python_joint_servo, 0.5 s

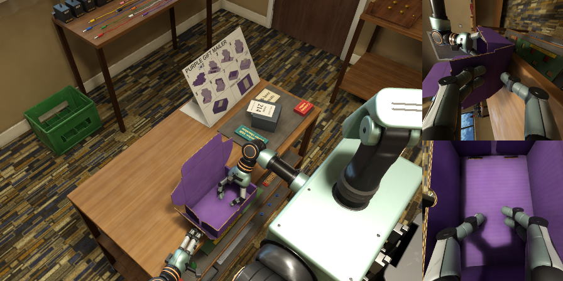R joints 0 1 96 33 -92 1, 422 -117 845, 4 53 -85, 100 1 5, 32, tips 0 -24 145, 12 23 147, -12 28 147. L joints -12 12 90 88 -73 -98, 388 93 890, 24 -93 -28, -6 27 -96, 27, tips 0 23 145, 12 -20 146, -12 -23 147. Torso joints 814. Base. Camera 18 430 2010, 43 -48 -77, -74 -67 0
right.servo_j([-0.005, 0.012, 1.672, 0.569, -1.614, 0.022])
right.gripper.move(0.032)
right.move_thumb(0.000, -0.024, 0.145)
right.move_index(0.012, 0.023, 0.147)
right.move_middle(-0.012, 0.028, 0.147)
left.servo_j([-0.216, 0.210, 1.576, 1.542, -1.276, -1.714])
left.gripper.move(0.027)
left.move_thumb(0.000, 0.023, 0.145)
left.move_index(0.012, -0.020, 0.146)
left.move_middle(-0.012, -0.023, 0.147)
torso.move(0.814)
base.move(0.000, 0.000, 0.000)

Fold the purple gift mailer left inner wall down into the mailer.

right.servo_j([0.011, 0.011, 1.613, 0.570, -1.621, 0.022])
right.move_middle(-0.012, 0.027, 0.149)
left.servo_j([0.021, -0.010, 1.565, 0.997, -1.572, -1.554])
left.gripper.move(0.029)
left.move_index(0.012, -0.024, 0.147)
left.move_middle(-0.012, -0.023, 0.148)
torso.move(0.813)
